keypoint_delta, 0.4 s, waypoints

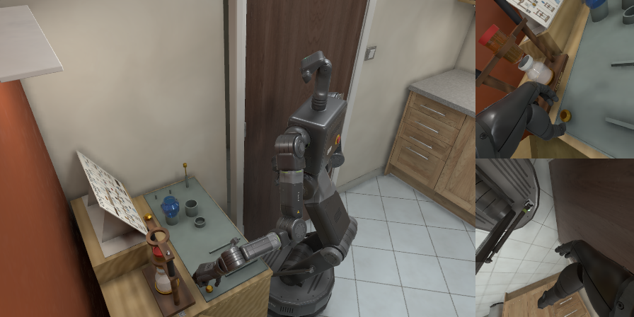R 362 1338 1554, 90 42 -8, -32 80 51, 96, tips 15 -12 123, 21 106 124, 4 106 125, -13 107 122, -28 104 102. L -110 1210 821, 0 100 0, 97 0 -23, 48, tips 15 -16 125, 24 -78 125, 6 -78 125, -9 -41 66, -21 -39 59. Base. Camera 2055, 0 59 80, 100 0 0

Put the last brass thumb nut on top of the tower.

R500500500 L500534501493499501506499498t500495500i500503500m500503500r500501500l500500500 B500500500
